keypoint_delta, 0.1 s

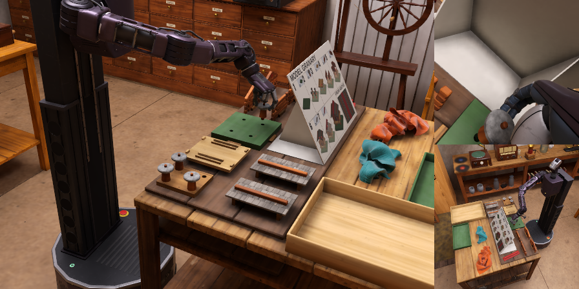R 180 667 1468, -1 100 0, 88 1 -47, 40, tips 13 13 104, 20 66 105, 6 65 105, -8 36 47, -18 35 43. Base. Camera 778, 1 49 87, 100 -3 0

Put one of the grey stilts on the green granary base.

R500502500515500492489499506t501521496i499489499m500491498r500500500l500499501 B500500500
